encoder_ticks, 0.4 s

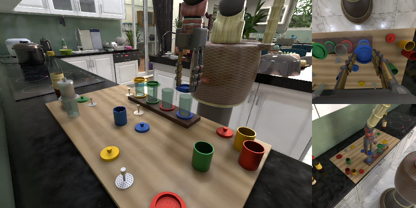R joints -12 14 38 100 0 28 11, 514 107 175, 1 0 -100, -3 100 0, 54. Torso joints 415. Camera 952 423 341, -61 -66 -43, -74 67 1
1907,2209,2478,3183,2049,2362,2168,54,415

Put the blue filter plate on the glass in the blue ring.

1906,2213,2493,3193,2051,2337,2168,45,415
